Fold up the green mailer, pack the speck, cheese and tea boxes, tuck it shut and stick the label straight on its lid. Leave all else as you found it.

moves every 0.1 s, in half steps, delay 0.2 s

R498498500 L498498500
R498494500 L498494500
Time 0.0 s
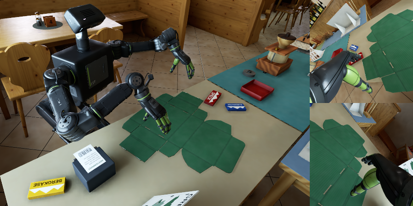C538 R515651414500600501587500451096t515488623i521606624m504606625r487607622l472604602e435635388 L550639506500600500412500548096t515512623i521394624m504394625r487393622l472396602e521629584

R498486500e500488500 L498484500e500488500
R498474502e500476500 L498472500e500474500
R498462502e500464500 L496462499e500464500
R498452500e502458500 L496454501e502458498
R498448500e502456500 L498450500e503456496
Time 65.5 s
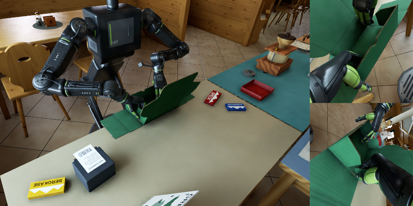C538 R495671448534589470573495568000t516539624i521551625m506550625r487550622l472550610e389627447 L518675501500600504478496597096t516508623i521394624m504394625r487393622l472396602e559636584

R498518510477506480500
R508518512493510484500t504538478m499487493r502492496l502497499
R508520510502510490500
R501526506 Lt499500500
R497528506 Lt499502500
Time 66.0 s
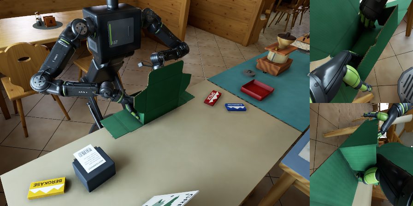C538 R495675451546575453576494565000t516539624i521551625m506550625r487548621l473549609e382632454 L518675501500600504478496597096t516508623i521394624m504394625r487393622l472396602e559636584

Rt505539477m500489494r501496498l500499499 Lt499504500
hold
hold
L503508507t500497501i500501500m499509501r500501500l500501500
L503470507t500495501i500511501m500514500r500512500l500509505
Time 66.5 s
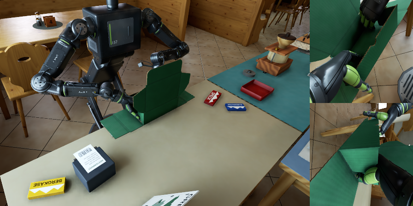C538 R495675451547574452577492564000t516539624i520551625m504549625r487548621l473549609e381634456 L518675501500600504478496597096t515512623i521394624m504393625r487393622l472396602e559636584

L504428503507500505500i500514501m500513500l500508504e523470474
L512406492496508511500i500512500m501510499r500511500
L520414487489516516500t500480502i500506501m500501500l500504502
L525434486486520522500t500494500i500502500m500503500r500503500l500503501
L527450484482522523500t500496500r500503500
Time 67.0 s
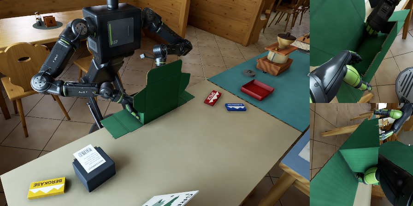C538 R495675451547574452577492564000t516539624i520551625m504549625r487548621l473549609e381634456 L519661501495600504482495598083t515507624i521409625m504408625r487406622l473406608e563630582

L529460485480520523500t500501499
L527464486480520523500t500493500i500503500m500502500
L527470486478518523500t501476499i500512500m500507499
L529474487475518524500t500496500i500502500m500502500
L528476489475518524500t500506500i500496500m500498500
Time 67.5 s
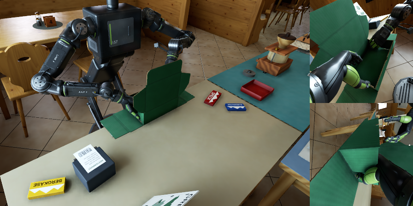C538 R495675451547574452577492564000t516539624i520551625m504549625r487548621l473549609e381634456 L525649498476597491500509600071t515497625i521411625m504410625r487410622l473409608e568620594

L526478490474516522500
L525484494472512519500m500498500
L522490500470506519500
L517500517467500515500
L510512534468494509500
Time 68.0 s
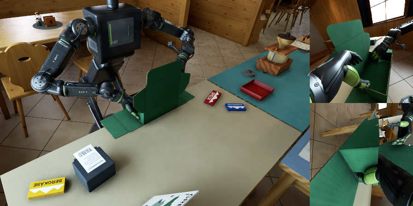C538 R495675451547574452577492564000t516539624i520551625m504549625r487548621l473549609e381634456 L532642494453584472510536593070t515496625i521411626m504410625r487410622l473409608e567617603

L504518545471492505500e463506573
L500522549473492501500e457512570
L499524551476492500500e444526565
L497526552476492500500e428540563
L497528552476492500500e411552557
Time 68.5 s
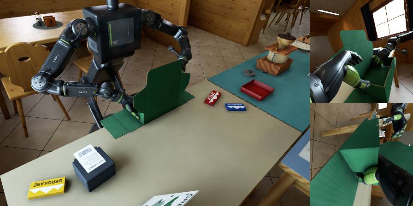C538 R495675451547574452577492564000t516539624i520551625m504549625r487548621l473549609e381634456 L534645503451571450503559580071t515496625i521411626m504410625r487410622l473409608e558620620

L496532558474492497500e384568551
L496538566470490497500e350578543
L497548573468488494500e345570528
L499552573467486494500
L500554569467488494500e372552488
